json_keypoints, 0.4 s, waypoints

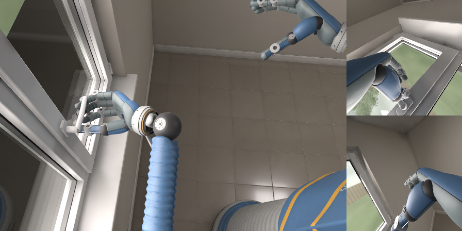R 671 -94 1664, 59 64 -49, 80 -53 27, 154, tips 26 -17 196, 37 167 199, 7 168 200, -22 168 194. L 859 515 1471, 51 85 -17, -75 53 41, 34, tips 27 -45 198, 37 -105 200, 7 -105 199, -23 -106 194. Camera 393 571 2264, 33 -34 -88, -66 -75 4
{"right": {"points": [600.0, -170.6, 1722.7, 601.7, -47.5, 1640.4, 740.7, -140.0, 1688.1], "thumb": [26.3, -17.3, 196.4], "index": [37.1, 167.0, 198.5], "middle": [7.0, 167.9, 199.6], "ring": [-22.1, 168.4, 193.7]}, "left": {"points": [798.1, 413.5, 1490.9, 838.7, 529.3, 1481.6, 879.1, 500.6, 1459.6], "thumb": [26.5, -45.1, 198.3], "index": [37.1, -104.9, 199.8], "middle": [7.3, -105.5, 199.2], "ring": [-22.8, -106.3, 193.8]}}

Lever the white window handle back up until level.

{"right": {"points": [599.9, -171.7, 1722.3, 601.8, -48.6, 1640.1, 740.6, -141.2, 1687.8]}, "left": {"points": [763.7, 378.9, 1455.0, 793.1, 501.9, 1451.3, 854.1, 460.1, 1419.6], "thumb": [26.5, -31.4, 198.3], "index": [37.1, -117.5, 199.7], "middle": [7.3, -117.6, 199.2], "ring": [-23.3, -121.5, 192.8]}}
